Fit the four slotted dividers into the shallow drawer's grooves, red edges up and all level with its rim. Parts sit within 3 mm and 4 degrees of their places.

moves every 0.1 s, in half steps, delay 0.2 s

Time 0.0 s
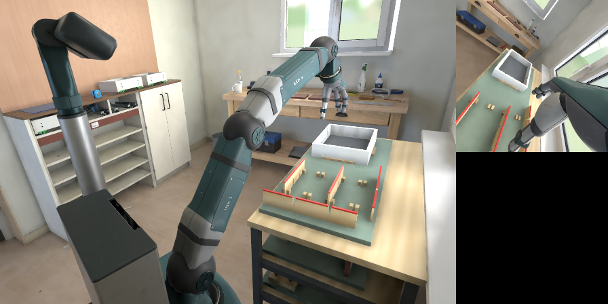C523 R583566470500600500576500566096t515488623i521606624m504606625e504553395

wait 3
Re495486496
Re492478493
Re490472491
R500502500e490472491
Re490468491
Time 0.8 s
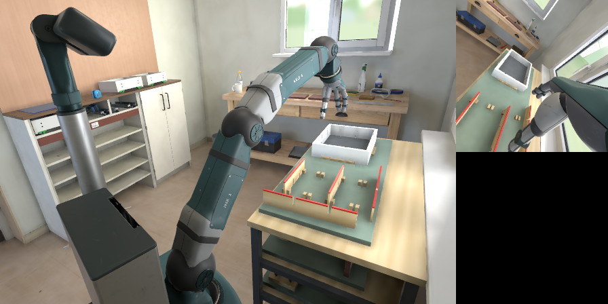C523 R583566470500600500576500566096t515488623i521606624m504606625e503551394

Re488464490
Re488460490
Re488456490
R500502500e490454491
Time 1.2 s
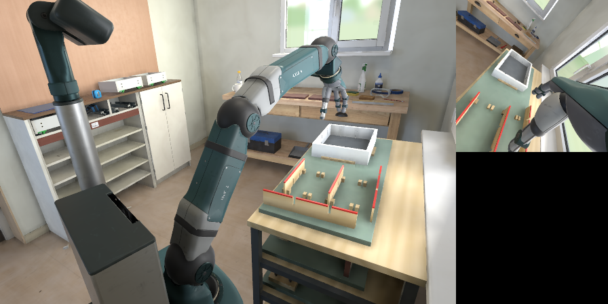C523 R583566470500600501576500566096t515488623i521606624m504606625e501544393

Re490452491
Re492452493
Re494452494
Re494454494
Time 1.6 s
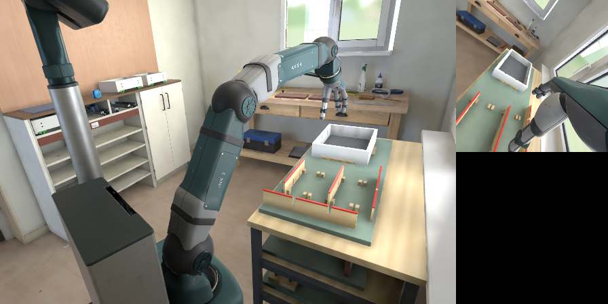C523 R583566470500600500576500566096t515488623i521606624m504606625e499535391

Re495454494
Re497454497
Re497454497
Re499456497
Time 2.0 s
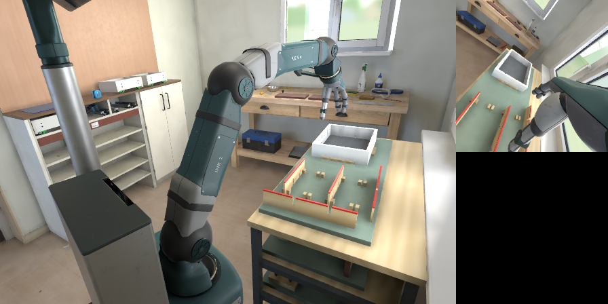C523 R583566470500600500576500566096t515488623i521606624m504606625e498525390

Re498456499
Re500456500
Re500456500
Re502458501
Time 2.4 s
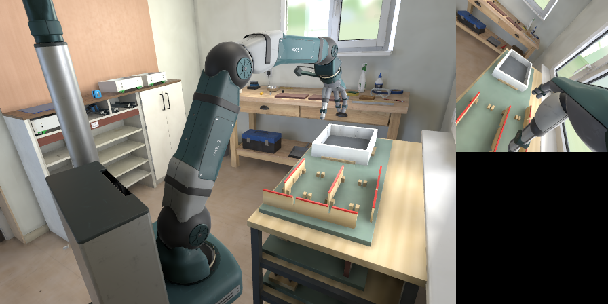C523 R583566470500600500576500566096t515488623i521606624m504606625e497516389

Re502458501
Re503458503
Re503458503
R501500498e505460504
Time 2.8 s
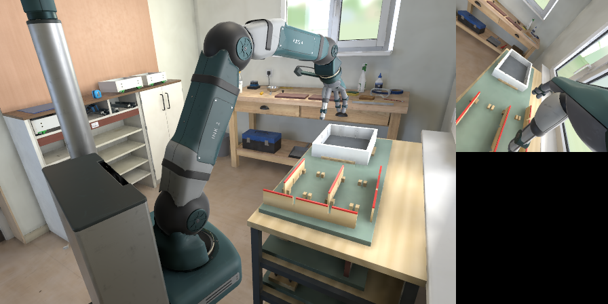C523 R583566470500600500576500566096t515488623i521606624m504606625e497507389

Re503468503
R500498500e503474503
Re503480503
Re501482503
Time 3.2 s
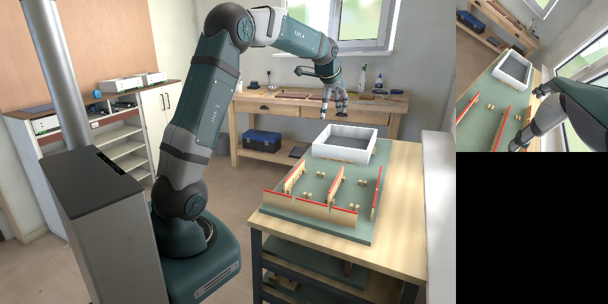C523 R583566470500600500576500565096t515488623i521606624m504606625e498499390

hold
Re502490501
R500498500
hold
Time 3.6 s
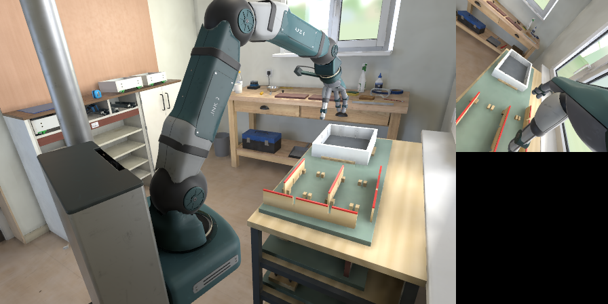C523 R583566470500600501576500566096t515488623i521606624m504606625e499495391

hold
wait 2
B500500504
B500500510
B500500517
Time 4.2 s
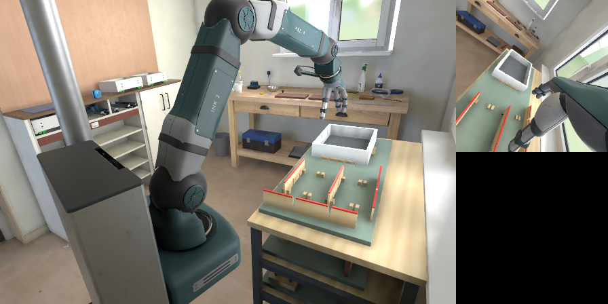C523 R583566470500600500576500566096t515488623i521606624m504606625e499494391

B500500523
B500500529
R500500500 B500500535
B500500541
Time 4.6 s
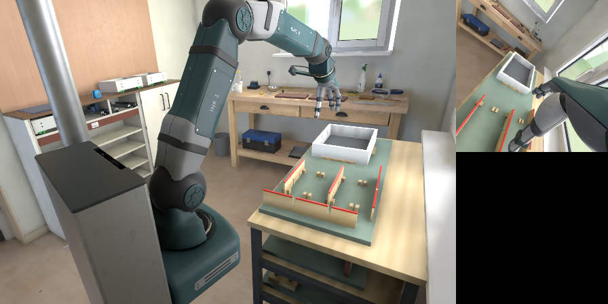C523 R578566475500600500573500569096t515488623i521606624m504606625e497494392

R497500501 B500500546
B500500551
B500500556
B500500562
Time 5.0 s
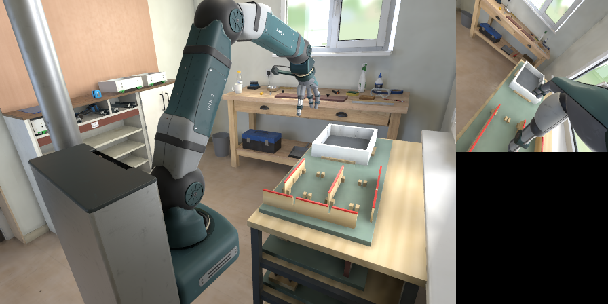C523 R566566486499600500566500575096t515488623i521606624m504606625e493494397

B500500566
B500500570
B500500573
B500500577
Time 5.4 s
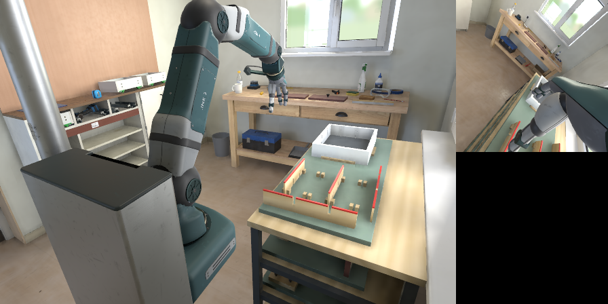C523 R538566505499600500550500587096t515488623i521606624m504606625e485494402

R498500499 B500500580
B500500583
R498498499 B500500585
B500500587
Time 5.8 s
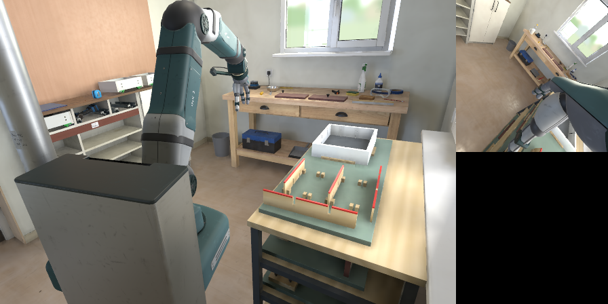C523 R503566519499600500530500595096t515488623i521606624m504606625e473494407

B500500588
B500500589
B500500589
B500500589
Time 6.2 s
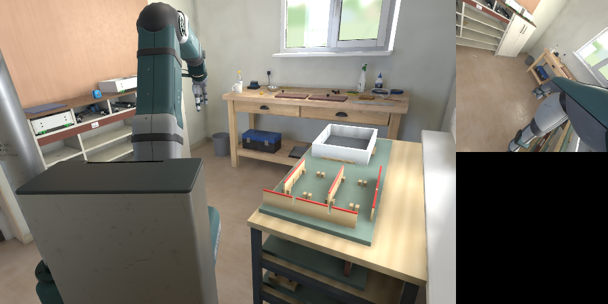C523 R460566525499600500505500600096t515488623i521606624m504606625e460494410

B500500589
B500500588
B500500587
B500500584
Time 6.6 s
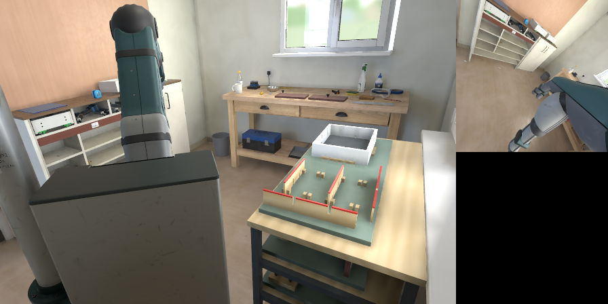C523 R422566521499600500482500598096t515488623i521606624m504606625e445494408

B500500582
B500500579
B500500576
R500500500 B500500572
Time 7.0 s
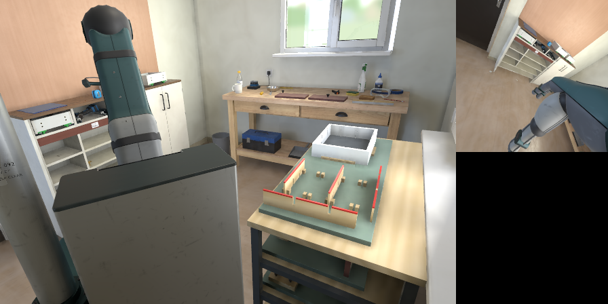C523 R377566505499600500456500590096t515488623i521606624m504606625e432494404

B500500568
B500500564
B500500559
R500500500 B500500554
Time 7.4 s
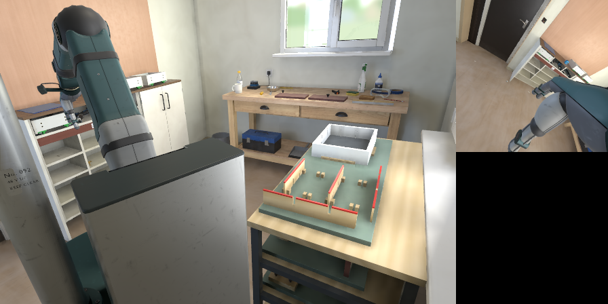C523 R347566484499600500438500578096t515488623i521606624m504606625e422494397

B500500549
B500500544
B500500538
R502500501 B500500532
